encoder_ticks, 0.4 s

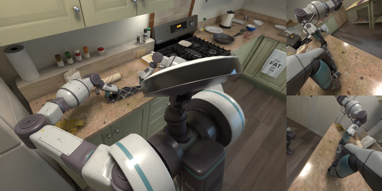R joints 68 58 -43 96 100 -80 -58, 665 -326 964, 0 -1 -100, 9 100 -1, 0, tips 24 49 154, 31 61 155, 10 62 155. L joints 101 31 -90 89 107 -57 -49, 699 -38 937, 1 0 -100, 15 99 0, 38, tips 21 -29 153, 30 -87 155, 6 -88 154. Torso joints 488. Base. Camera -66 287 1796, 55 -45 -71, -60 -80 4
2821,2713,1564,3140,3191,1139,1384,0,24,49,154,31,61,155,10,62,155,3193,2403,1025,3063,3270,1399,1486,38,21,-29,153,30,-87,155,6,-88,154,488,0,0,2048

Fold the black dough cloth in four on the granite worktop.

2821,2713,1564,3140,3191,1139,1384,0,26,88,137,28,38,143,7,49,149,3192,2402,1025,3060,3270,1399,1484,30,21,-34,153,30,-82,155,6,-84,154,488,0,0,2048
